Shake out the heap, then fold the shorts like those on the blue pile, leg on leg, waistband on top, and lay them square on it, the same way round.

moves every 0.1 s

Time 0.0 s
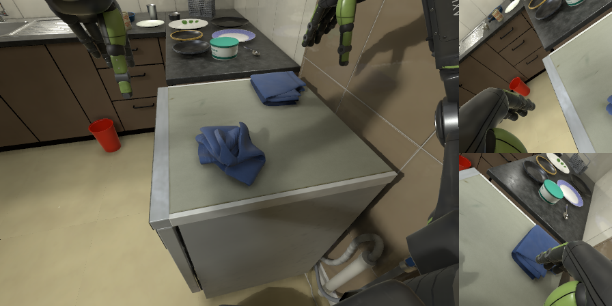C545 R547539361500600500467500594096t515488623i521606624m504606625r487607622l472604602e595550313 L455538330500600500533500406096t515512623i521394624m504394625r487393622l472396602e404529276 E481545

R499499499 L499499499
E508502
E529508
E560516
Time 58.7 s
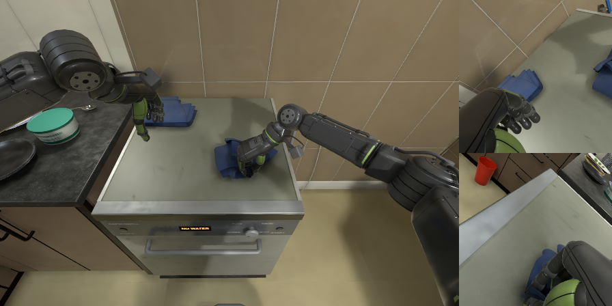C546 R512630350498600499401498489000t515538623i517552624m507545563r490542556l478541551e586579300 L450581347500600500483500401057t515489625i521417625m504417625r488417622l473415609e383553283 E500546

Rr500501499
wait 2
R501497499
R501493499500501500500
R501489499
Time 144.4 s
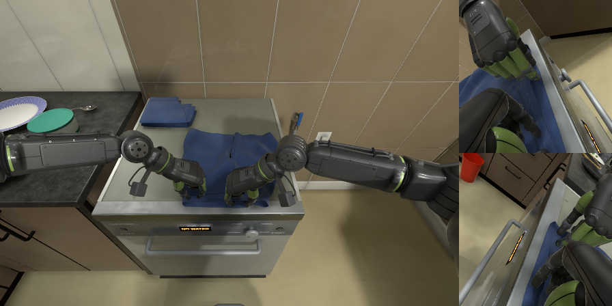C546 R505630322500600501400500505014t515527624i515568625m506544574r490540566l478539559e598576293 L471630328500600500400500490006t515468624i515437625m507456572r490459564l479461558e389556289 E500546

Rt501510498i502489498m500500497r500500497l501500497 L496500499t500501500m500500501
R503500499t501512497i502487496 Ll500500501
Rt500507498i501490497m500500497r500500497
Rt500501500i500498500m500500497r500500497l501501498 L500499499
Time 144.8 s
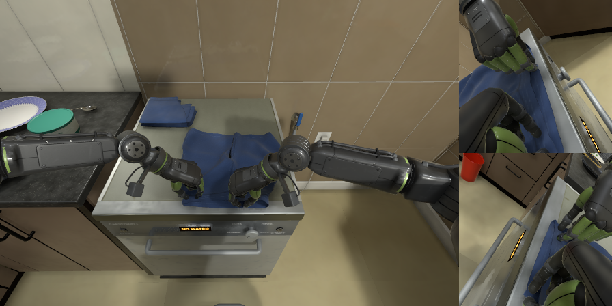C546 R507631322500600500400500505000t516538621i517557622m506544571r490540563l479539556e599576292 L470630328500600500400500490005t515467624i515437625m507457573r490459564l478461559e388556288 E500546

Rt499497502i499503502m500500497l501501498
R500499499t499496502i499504502m500500497r500501497l500500498
Rl500501499
Rm500499500r500501500
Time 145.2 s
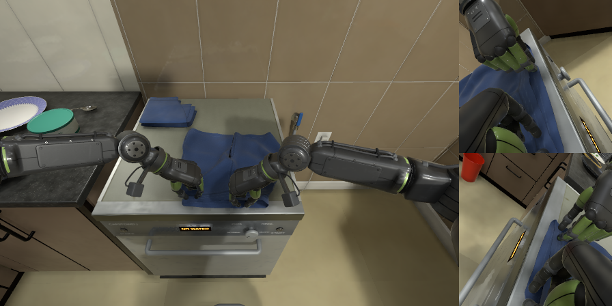C546 R507631322500600500400500505001t515535623i516559624m507544567r490541560l479541554e599576292 L470630328500600500400500490005t515467624i515437625m507457573r490459564l478461559e388556288 E500546

Rt500498501m500500502r500501502l500500502
R502500499m500500503r500500503
R504500499t500498501i499502501m500500503l500499502
R505500499r500500502l500499502
R505500499m500500502
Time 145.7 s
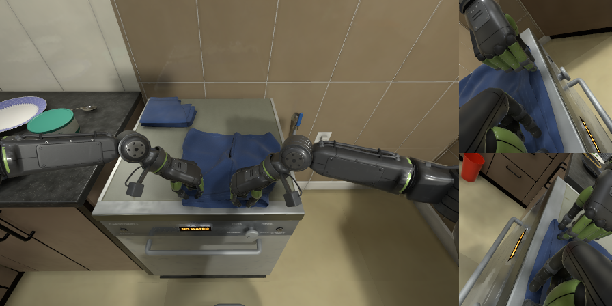C546 R508630322500600501400500505002t515535624i515561625m507544571r490541563l478540557e600576292 L470630328500600500400500490005t515467624i515438625m507457573r490459564l478461559e388556288 E500546

R505501499
R505501499t500499500r500500501l501500501
Rm500500501
hold
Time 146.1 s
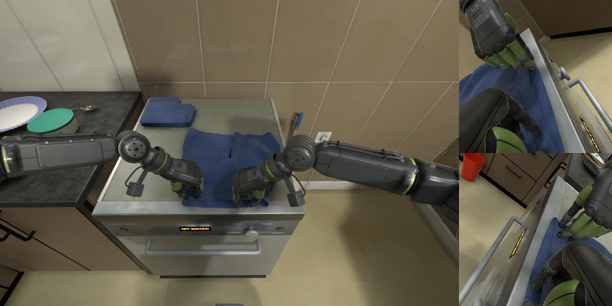C546 R509630323500600501400500505002t515535624i515561625m507544572r490541564l479539558e601576291 L470630328500600500400500490005t515467624i515437625m507457573r490459564l478461559e388556288 E500546

hold
R501499499 L500498499
R501498499r500499501 L500497499
R501495499 L500495499
R500493499i500499500 L500493499
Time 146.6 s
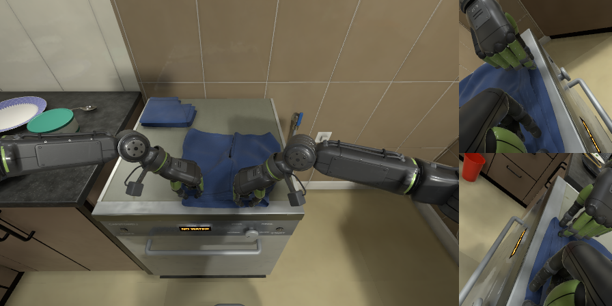C546 R509630322500600500400500505003t515534624i515562625m507544572r490540565l479539558e601575291 L470629328500600500400500490006t515468624i515438625m507457573r490459564l478461559e388555288 E500546

R500491500 L500491499
R500489500t500493501i500505500m499500502r500500501l500500501 L500490499
R500488499 L499489500t500505500i500496500m500500502r500501502l501500501
R501487499m500500501l500500501 L499488501e501492500
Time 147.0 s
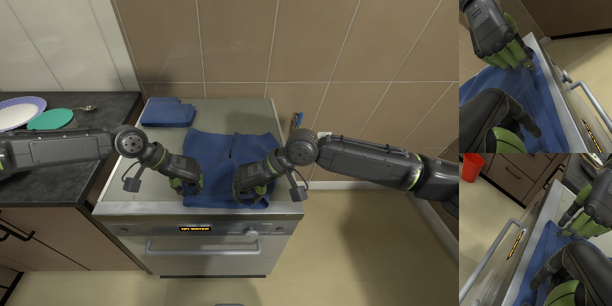C546 R509626323500600500400500505010t515529625i516565625m506544574r490540566l479539559e601573291 L470626328500600500400500490008t515469624i515437625m507457573r490460565l479461559e387554287 E500546

R501487500e501493502 L500487500
R502487500 L500487499
R502487501500502500500 L499487501500498500500
R502490501500504500500 L498490501500496500500
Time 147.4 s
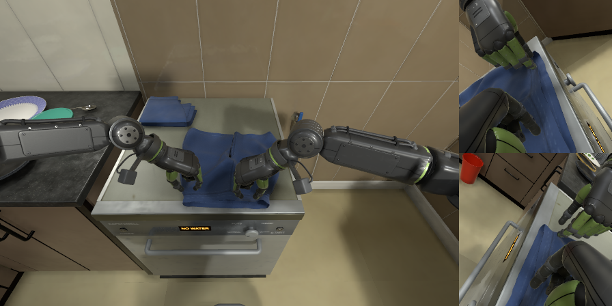C546 R510620323500600500400500506013t515527625i516566625m506544574r490540566l479539559e602570292 L469620329500600500401500489013t515473624i515434625m507457575r491460566l479461560e387549287 E500546

R503489502501506501500 L498488501500494499500
R504488502501507501500 L497488502501493499500
R506488504500508501500 L495489503501493499500
R507488505500508501500 L494489504500493499500
